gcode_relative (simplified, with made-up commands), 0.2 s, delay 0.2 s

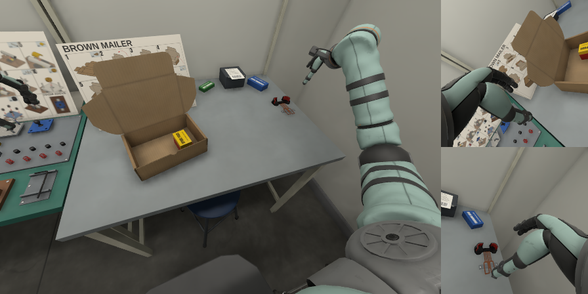R 590 -567 1037, 36 0 -93, 69 -68 26, 79, tips 13 -6 104, 18 85 105, 3 85 105. L 555 231 1064, 15 -7 -99, -89 42 -17, 52, tips 13 -7 105, 18 -72 106, 4 -72 105. Base. Head -22 40. Camera 175 -33 1295, 57 -29 -77, -37 -93 7

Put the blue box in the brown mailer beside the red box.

T1 G91 G1 X0.3 Y-0.8 Z-0.6 A0.0 B0.0 C0.0 S78.7
T2 G91 G1 X0.0 Y-0.7 Z0.2 A0.1 B0.0 C0.0 S52.3
M100 (base) 18.1 -37.6 5.4
